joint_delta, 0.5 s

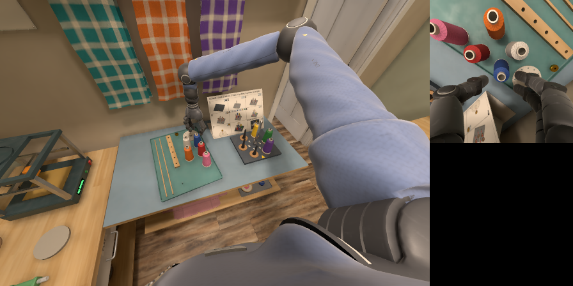R joints 103 27 -116 93 -69 10 117, 822 -129 147, 0 0 -100, 78 62 0, 52, tips 0 -38 176, 15 37 178, -15 37 178. Torso joints 778. Base. Camera 134 -30 764, 65 -21 -73, -31 -95 0

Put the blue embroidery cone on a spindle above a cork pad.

R468493484488528476497499t500500500i500500500m500500500 B500500500
